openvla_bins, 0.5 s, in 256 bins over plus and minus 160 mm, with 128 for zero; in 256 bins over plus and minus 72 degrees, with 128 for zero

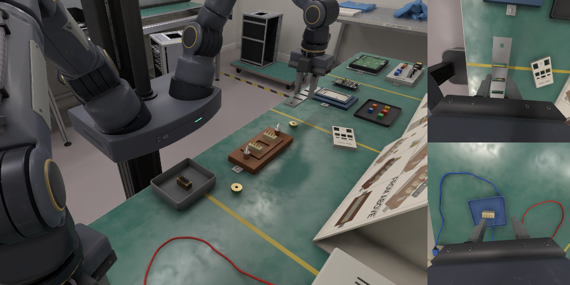R -159 221 336, 0 81 59, 44 -53 72, 56. L 275 -152 831, 0 81 59, 73 40 -56, 33. Base. Camera 461, 0 -81 -59

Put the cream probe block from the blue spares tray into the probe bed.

122 154 119 128 137 135 129 128 128 128 128 128 128 46 128 128 128
